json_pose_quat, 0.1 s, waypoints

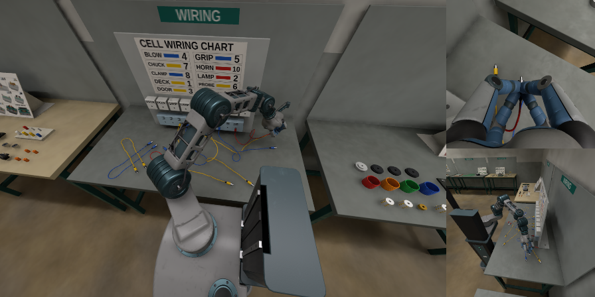R -280 -548 142, -48 -26 -84, 16 91 -37, 6, tips 0 -10 154, 7 0 154, 0 15 156, -14 0 156. Base. Head -83 52. Camera -51 88 736, 7 -62 -78, -99 -12 0
{"arm": {"position": [-0.280, -0.548, 0.142], "rotation": [0.228, -0.126, -0.951, 0.166], "gripper": 0.006, "thumb": [0.000, -0.010, 0.154], "index": [0.007, 0.000, 0.154], "middle": [0.000, 0.015, 0.156], "ring": [-0.014, 0.000, 0.156]}, "base": [0.000, 0.000, 0.000], "head": [-1.450, 0.902]}

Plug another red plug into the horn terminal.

{"arm": {"position": [-0.181, -0.536, 0.182], "rotation": [0.174, 0.028, -0.965, 0.192], "gripper": 0.000, "thumb": [0.000, 0.006, 0.144], "index": [-0.018, 0.000, 0.135], "middle": [0.000, -0.015, 0.135], "ring": [0.015, 0.000, 0.135]}, "head": [-1.447, 0.901]}
